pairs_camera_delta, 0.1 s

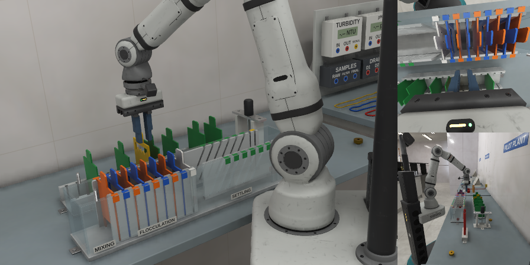R -143 11 1203, 7 93 35, -83 25 -49, 17. Base. Camera 1422, -7 -94 -35

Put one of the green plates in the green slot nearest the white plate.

position x=-50 y=+0 z=+17 rotation rx=-0.6 ry=+0.0 rz=+0.2
